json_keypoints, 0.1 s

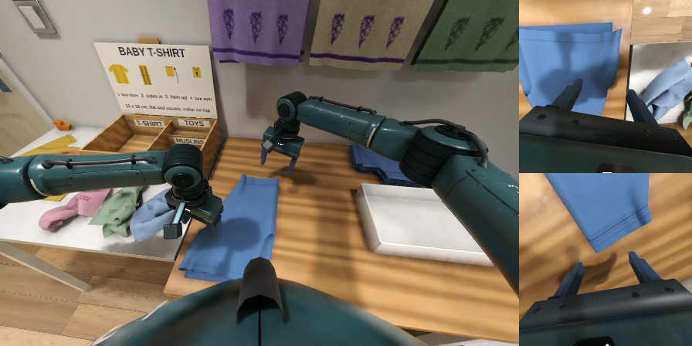R 581 -54 855, 5 13 -99, 39 91 13, 80. L 368 145 851, 3 8 -100, 38 92 9, 80. Base. Head 0 45. Camera 110 0 1292, 71 0 -71, 0 -100 0
{"right": {"points": [575.8, -69.2, 973.9, 562.1, -99.8, 848.3, 600.8, -8.4, 861.7]}, "left": {"points": [363.7, 135.8, 970.8, 386.8, 191.4, 855.5, 348.7, 99.4, 846.9]}, "base": [0.0, 0.0, 0.000], "head": [0.001, 0.786]}

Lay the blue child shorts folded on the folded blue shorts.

{"right": {"points": [576.1, -68.6, 973.5, 562.3, -99.4, 847.9, 600.9, -8.0, 861.2]}, "left": {"points": [363.7, 136.1, 970.7, 386.9, 191.6, 855.5, 348.8, 99.6, 846.9]}, "base": [-0.3, -0.3, -0.016]}
